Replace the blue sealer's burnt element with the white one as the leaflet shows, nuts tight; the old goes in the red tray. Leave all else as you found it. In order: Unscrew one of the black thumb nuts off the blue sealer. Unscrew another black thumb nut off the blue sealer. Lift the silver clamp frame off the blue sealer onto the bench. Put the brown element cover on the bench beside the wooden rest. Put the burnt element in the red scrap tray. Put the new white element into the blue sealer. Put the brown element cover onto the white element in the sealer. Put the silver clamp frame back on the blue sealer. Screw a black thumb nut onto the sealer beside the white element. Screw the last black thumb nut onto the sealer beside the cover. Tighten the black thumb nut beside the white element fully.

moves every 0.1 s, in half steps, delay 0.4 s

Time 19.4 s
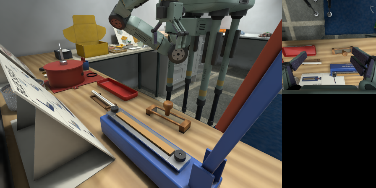C527 R526528407500600500564500423120e474503472

hold
B500501500
B500505500
B499511500
B499517500
B498521500
B498526500
B498530500
B498534500
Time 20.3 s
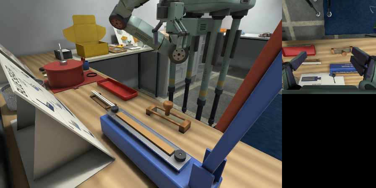C527 R528528405500600500564500423120e477503469

B497537500
B497539499
B497541499
B497543500
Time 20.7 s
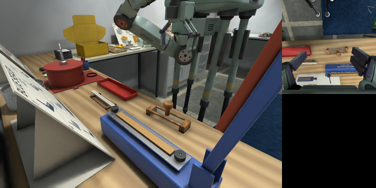C527 R536528397500600500564500423120e486503460

B496544500
B497543500
B497542500
B497540500
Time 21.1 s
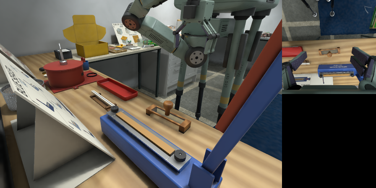C527 R548528385500600500564500423120e498503448

B497538500
B497536500
B498533500
B498528500
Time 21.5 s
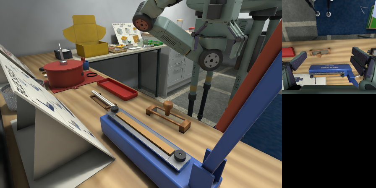C527 R561528371500600500564500423120e510503435

B498524499
B498519499
B499514500
B500509501
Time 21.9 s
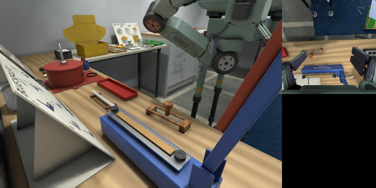C527 R571528360500600500564500423120e520503424

hold
hold
hold
hold
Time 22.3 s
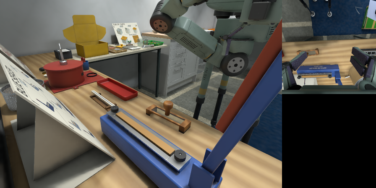C527 R576528355500600500564500423120e525503420

hold
R485488498498518500460
R467478494497538503460
R445482487491564506460
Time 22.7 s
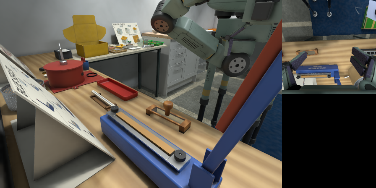C527 R576528355500600500564500423120e525503420

R427496482485584508460
R425506482482592509460e511490553
R430512485477596508460e505500544
R436514485471594507460e497514536
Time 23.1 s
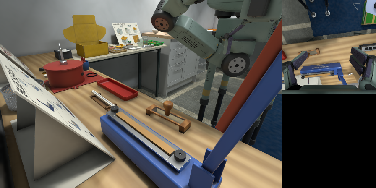C527 R572526354498600498548499412110e527499425

R438514485469592506460e491522531
R443514486466590503464e493520531
R445514485463590499500e491522529
R445516487460588496500e493524529
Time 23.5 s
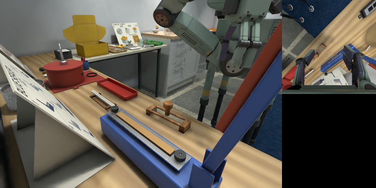C527 R556527350488599488481486403074e528499435

R445518487459588492500e495522530
R443518488456588489500e488534524
R443518486453586487500e490532525
R438524485450588482500e498524532
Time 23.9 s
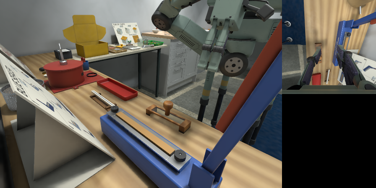C527 R544530347475594476427465442038e527504441

R436528485451586478500e502518531
R434534486454580475500e498522523
R437542487460572473500
R454540491472552478500
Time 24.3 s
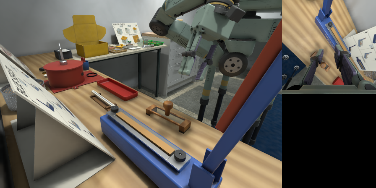C527 R531534344463587466407465511033e525510447

R476532494482532486500
R491518498492516492500
R498508500
hold
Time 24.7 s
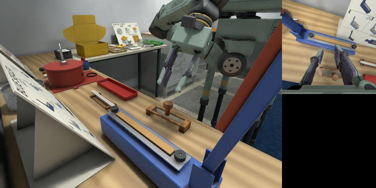C527 R518542342458583462426493567033e525514451

R502500500
hold
hold
hold
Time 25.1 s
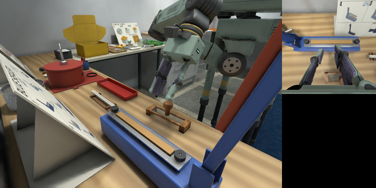C527 R516546341459583462433501574033e524516451

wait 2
R501486489496514493500
R502474477492528484500e494484460
R507482457492546469500e478500421
R510500442493564456500e478498398
R511514437498574451500e487488394
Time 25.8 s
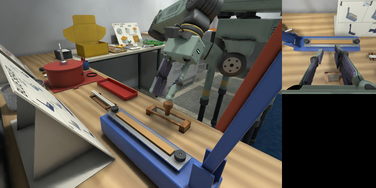C527 R516545341459583462434502575033e524515450

R510516444501574454500e498482405
R510518450504574458500
R510520452508578461500
R510524450511580464500
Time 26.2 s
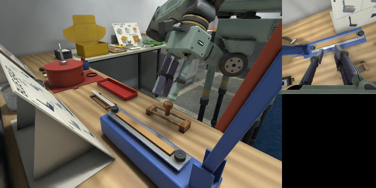C527 R517543331468591472470519594033e520513431

R509530448513584470500
R510540450509584479500
R510546450507580486500
R506546466504560493500
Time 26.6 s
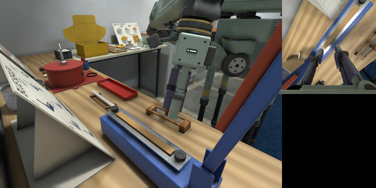C527 R520547320487599489532514594033e522510411

R502536483501534498500
R499520496498516500500
hold
hold
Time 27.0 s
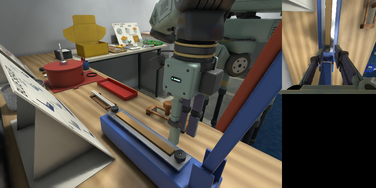C527 R521556309500600500580500560033e524512398

hold
hold
R500508500500498500497
R500518500
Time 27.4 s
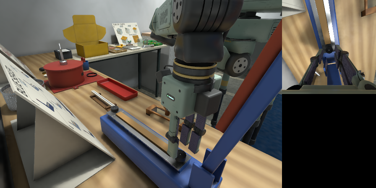C527 R521560308500600500586500551033e523513398

R500522500e493516498
R500518500
R500510500
R500504500
hold
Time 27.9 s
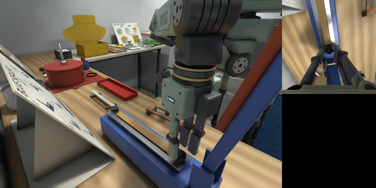C527 R521562308500600500585500552030e523514398

hold
R500500500500500500482
hold
hold
hold
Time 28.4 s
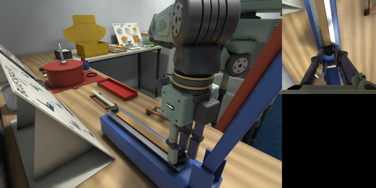C527 R521564308500600500585500552030e522515398

hold
hold
hold
hold
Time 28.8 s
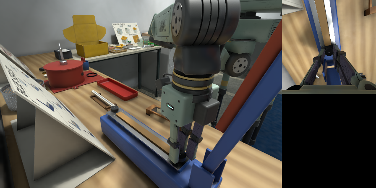C527 R521564308500600500585500552023e522515398

R500500500500492500500
R500500500500452500500
R500500500502406500500
R500500500502384500500
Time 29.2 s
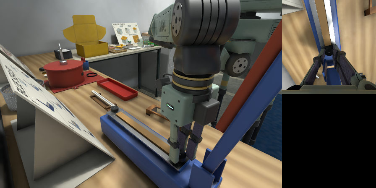C527 R521564308500600500585500552022e522515398

R500500500500382500500
R500500500500378500500
R500500500500380500500
R500500500500378500500
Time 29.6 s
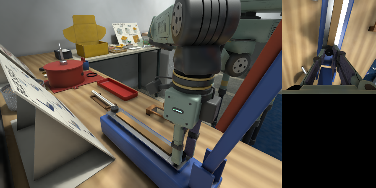C527 R521564308500600500544500590022e521518397

R500500500500380500500
R500500500500378500500
R500500500500378500500e500496500
R500500500500378500500
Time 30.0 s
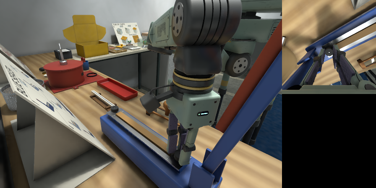C527 R522564308500600500458500591022e520522396

R500500500500386500500
R498500500500430500500
R498500500500480500510
R498500500500544500509
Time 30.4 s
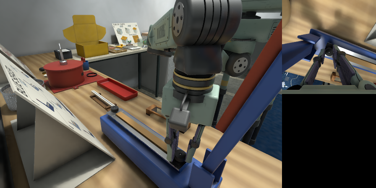C527 R522564308500600500403500523022e520523396

R500500500500594500500
R500500500500616500500
R500500500500620500500
R500500500500620500500
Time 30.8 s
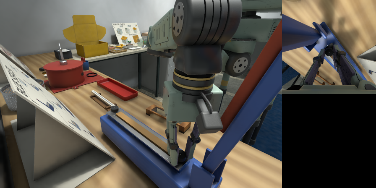C527 R521564308500600500400500507029e520524396

R500500500500620500500
R500498498500620500500
R500500500500622500500
R500500500500620500500
